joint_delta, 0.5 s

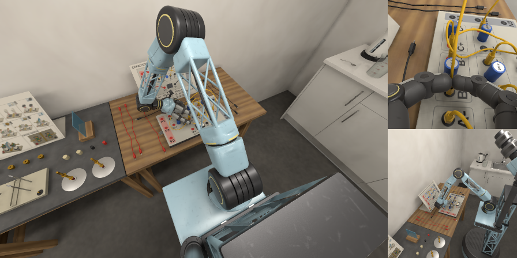R joints 2 49 25 111 -73 83 -112, 637 -59 64, -1 -86 -51, -100 -2 6, 0, tips 0 -13 157, 30 126 156, 0 8 159, -30 125 155. Torso joints 510. Base. Camera 3 173 789, 51 -24 -83, -43 -90 0

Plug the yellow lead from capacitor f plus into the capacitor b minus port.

R500497499501501499497524t500487501i500499501m500516501r500499502 B500500500
